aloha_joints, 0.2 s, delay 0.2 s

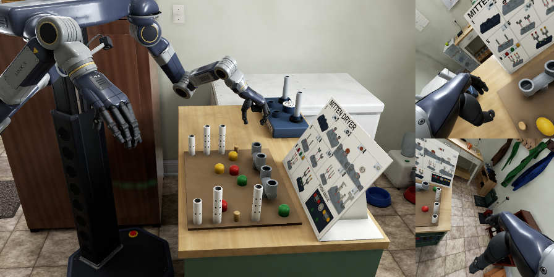R joints 70 79 -47 103 71 -100 19, 464 -362 370, 0 0 -100, 100 0 0, 96, tips 15 -12 123, 21 106 124, 4 106 125, -13 107 122, -28 104 102. L joints 57 36 -64 104 7 -91 46, 507 310 132, 1 0 -100, -83 -55 0, 46, tips 15 -17 124, 24 -77 125, 6 -78 125, -10 -40 66, -22 -39 59. Torso joints 701. Base. Camera 1016 -884 756, -45 75 -48, 86 52 1
[0.992, 0.625, -1.118, 1.808, 0.122, -1.591, 0.808, 0.48, 0.015, -0.017, 0.124, 0.024, -0.077, 0.125, 0.006, -0.078, 0.125, -0.010, -0.040, 0.066, -0.022, -0.039, 0.059, 1.228, 1.374, -0.821, 1.789, 1.233, -1.738, 0.328, 1.00, 0.015, -0.012, 0.123, 0.021, 0.106, 0.124, 0.004, 0.106, 0.125, -0.013, 0.107, 0.122, -0.028, 0.104, 0.102, 0.701, 0.000, 0.000, 0.000]

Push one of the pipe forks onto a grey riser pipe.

[0.621, 0.719, -1.079, 1.588, 0.062, -1.618, 1.079, 0.48, 0.015, -0.016, 0.124, 0.024, -0.077, 0.125, 0.006, -0.078, 0.126, -0.010, -0.040, 0.066, -0.021, -0.039, 0.059, 1.229, 1.372, -0.821, 1.790, 1.233, -1.738, 0.328, 1.00, 0.015, -0.012, 0.123, 0.021, 0.106, 0.124, 0.004, 0.106, 0.125, -0.013, 0.107, 0.122, -0.028, 0.104, 0.102, 0.701, 0.000, 0.000, 0.000]
